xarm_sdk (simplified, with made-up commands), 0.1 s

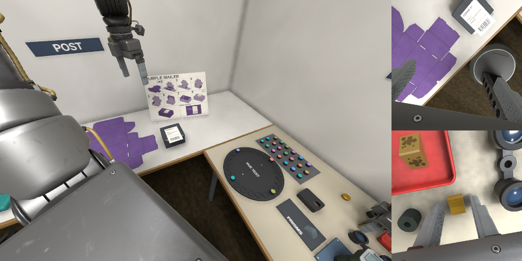R 581 -391 882, 0 0 -100, -87 48 0, 38. L 372 529 1269, 0 0 -100, 0 -100 0, 110. Base. Head 37 44. Camera 116 50 1464, 58 44 -69, 60 -80 0
right.set_servo_cartesian([580.9, -391.4, 882.2, 179.8, 0.0, -119.0])
right.set_gripper_position(292)
left.set_servo_cartesian([371.9, 528.8, 1268.8, 180.0, 0.0, 0.0])
left.set_gripper_position(850)
base.move(0.0, 0.0, 0.0)
head.move(37.1, 43.8)

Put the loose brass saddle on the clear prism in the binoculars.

right.set_servo_cartesian([580.9, -391.4, 882.0, 179.9, 0.1, -119.0])
right.set_gripper_position(0)
left.set_servo_cartesian([371.7, 528.9, 1268.8, 180.0, 0.0, 0.0])
